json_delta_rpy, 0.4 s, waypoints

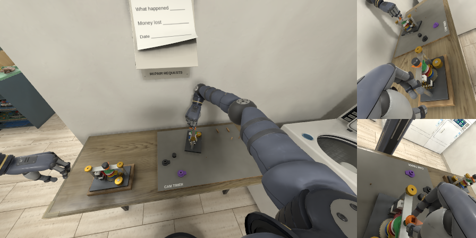R 585 -302 1002, -3 2 -100, -70 72 3, 5, tips 15 32 124, 16 59 125, 7 45 63, -10 43 56, -22 42 50. L 483 329 1044, 1 -7 -100, -20 98 -7, 18, tips 15 -30 124, 24 -63 126, 6 -63 125, -10 -40 66, -21 -39 60. Base. Camera 130 -30 1510, 71 -27 -65, -35 -94 0

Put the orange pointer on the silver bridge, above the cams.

{"right": {"position": {"x": 0.3, "y": 0.1, "z": -12.1}, "rotation": {"roll": -0.1, "pitch": -0.1, "yaw": 0.0}, "grip": 0.00, "thumb": {"thumb_x": 0.8, "thumb_y": 14.0, "thumb_z": -4.0}, "index": {"index_x": 2.0, "index_y": -13.8, "index_z": -4.9}, "middle": {"middle_x": -0.1, "middle_y": 0.1, "middle_z": 0.6}, "ring": {"ring_x": -0.1, "ring_y": 0.2, "ring_z": -0.1}, "little": {"little_x": 0.4, "little_y": 0.0, "little_z": -0.1}}, "left": {"position": {"x": 0.0, "y": 0.3, "z": 0.1}, "thumb": {"thumb_x": 0.1, "thumb_y": 0.1, "thumb_z": 0.0}, "index": {"index_x": 0.0, "index_y": -0.3, "index_z": 0.0}, "middle": {"middle_x": 0.0, "middle_y": -0.6, "middle_z": 0.0}, "ring": {"ring_x": 0.0, "ring_y": 0.0, "ring_z": 0.1}, "little": {"little_x": 0.2, "little_y": 0.0, "little_z": 0.0}}}
